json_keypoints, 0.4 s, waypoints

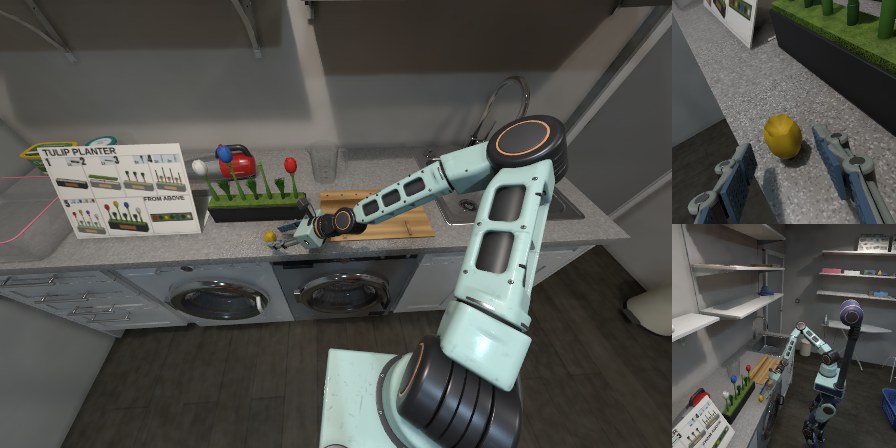R 425 364 58, 19 81 -56, 97 -23 0, 58. Base. Camera -3 142 651, 64 6 -77, 9 -100 0
{"arm": {"points": [402.5, 266.9, 125.2, 387.1, 372.4, 57.7, 463.1, 354.7, 57.7]}, "base": [0.0, 0.0, 0.000]}

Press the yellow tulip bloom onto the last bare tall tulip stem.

{"arm": {"points": [408.9, 293.0, 107.4, 393.8, 398.5, 39.8, 469.7, 380.5, 39.9]}}
